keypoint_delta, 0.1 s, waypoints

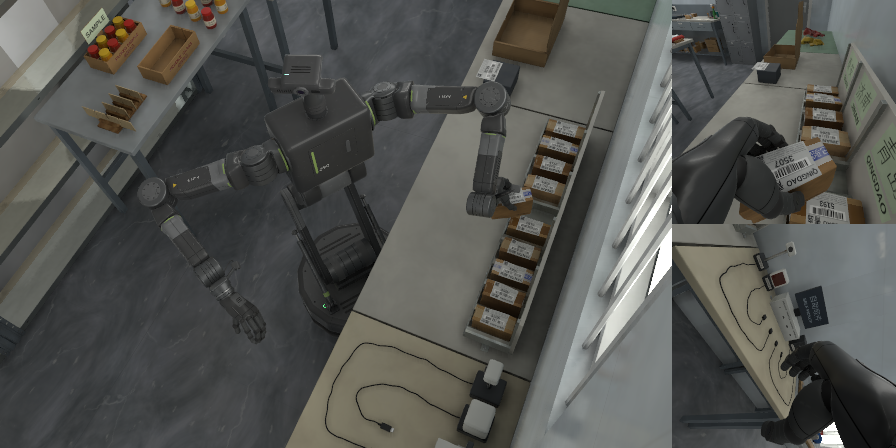R -473 1695 641, -4 82 -57, 92 -20 -35, 69, tips 15 5 124, 21 89 125, 4 89 125, -12 90 121, -27 91 109. L 348 1676 1044, 58 82 3, 5 0 -100, 52, tips 15 -11 125, 21 -78 126, 4 -78 126, -13 -77 122, -27 -85 109. Base. Camera 1888, -11 86 51, 99 12 0

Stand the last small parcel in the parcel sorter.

R500500499495501502504500500t500500500i500500500m500498500r500500500l499500500 L553493552478501475514500443t501487499i500508499m500503499r500503500l500501500 B500500500
